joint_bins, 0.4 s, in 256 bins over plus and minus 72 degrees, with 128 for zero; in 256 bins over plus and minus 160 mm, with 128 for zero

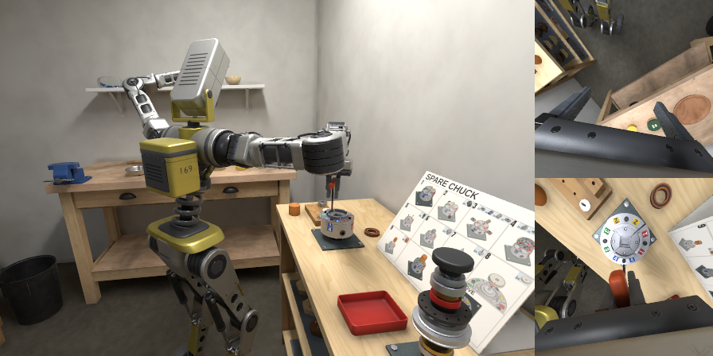R joints 67 105 -61 127 99 -94 -172, 265 -417 187, -3 0 -100, 28 -96 -1, 15. L joints -3 131 29 102 136 -100 29, 331 316 410, 0 0 -100, 0 100 0, 110. Torso joints 438. Base. Camera -552 -799 509, 74 60 -28, 62 -78 -3

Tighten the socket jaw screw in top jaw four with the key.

124 130 120 130 123 140 127 0 128 128 128 128 128 128 128 255 128 128 128 128
